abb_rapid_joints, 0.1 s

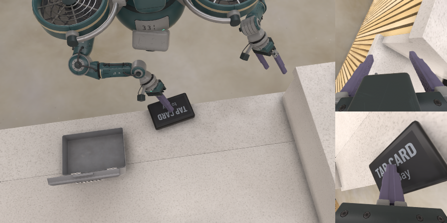R joints 54 29 -87 114 26 -59 -55, 350 30 47, 46 46 -76, -37 -68 -63, 0. L joints -17 65 28 131 -142 103 -36, 295 458 177, 37 50 -78, 67 44 60, 80. Torso joints 649. Camera 908 -19 1302, -40 3 -92, 13 99 -3
T_ROB_R: MoveAbsJ [54.0,28.8,-87.3,113.6,26.4,-59.1,-54.9], vmax, fine, tool0;
T_ROB_R: g_MoveTo 0.0;
T_ROB_L: MoveAbsJ [-16.6,64.7,28.1,131.3,-142.3,102.9,-36.3], vmax, fine, tool0;
T_ROB_L: g_MoveTo 80.0;
Set_torso [648.7];

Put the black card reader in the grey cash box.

T_ROB_R: MoveAbsJ [53.3,29.0,-87.9,114.7,26.4,-59.9,-54.6], vmax, fine, tool0;
T_ROB_L: MoveAbsJ [-16.9,64.5,28.4,131.5,-142.4,103.1,-36.4], vmax, fine, tool0;
